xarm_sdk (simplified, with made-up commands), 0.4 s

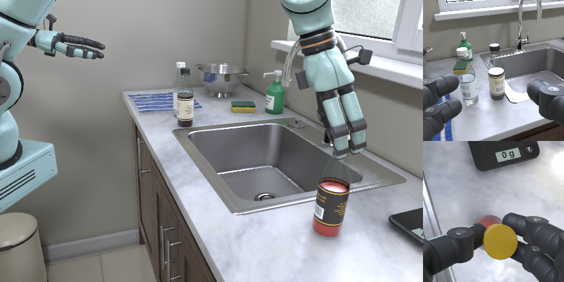R 214 -858 1090, -1 -36 -93, -96 -26 12, 15, tips 0 -17 174, 15 19 176, -15 22 176. L 608 -104 1150, 30 -93 -23, -95 -31 0, 73, tips 0 49 177, 15 -47 178, -15 -48 178. Camera -421 -767 1335, 90 22 -39, 25 -97 3
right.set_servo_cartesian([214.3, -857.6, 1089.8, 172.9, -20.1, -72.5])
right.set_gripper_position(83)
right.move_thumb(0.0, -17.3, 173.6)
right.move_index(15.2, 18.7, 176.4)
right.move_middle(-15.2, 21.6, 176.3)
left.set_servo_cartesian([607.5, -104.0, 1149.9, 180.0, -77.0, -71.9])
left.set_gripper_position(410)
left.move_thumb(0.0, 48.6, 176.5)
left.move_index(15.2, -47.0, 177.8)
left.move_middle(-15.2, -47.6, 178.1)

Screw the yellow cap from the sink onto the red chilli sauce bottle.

right.set_servo_cartesian([213.4, -853.1, 1089.7, 173.4, -20.7, -70.6])
right.set_gripper_position(96)
right.move_thumb(0.0, -18.3, 173.6)
right.move_index(15.2, 19.4, 177.0)
right.move_middle(-15.2, 22.3, 176.8)
left.set_servo_cartesian([607.7, -104.8, 1149.3, 179.8, -76.9, -71.8])
left.set_gripper_position(414)
left.move_thumb(0.0, 49.5, 176.9)
left.move_index(15.2, -47.3, 177.8)
left.move_middle(-15.2, -47.9, 178.1)
